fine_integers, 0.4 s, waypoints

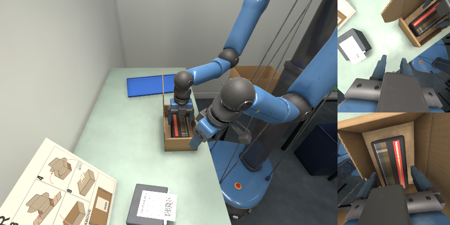R 505 -10 76, 0 0 -100, 97 -24 0, 88. L 530 221 207, 19 -23 -95, -88 -46 -7, 39. Base. Camera 732 532 635, -23 -72 -65, -96 28 2
50462,-984,7648,24675,19403,-40,8813,53012,22088,20703,25660,-15739,4406,3931,0,0,0

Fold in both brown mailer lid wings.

49385,-4935,13973,25584,19040,1791,6613,56868,16415,22296,20277,-22295,4952,3931,5,1,1
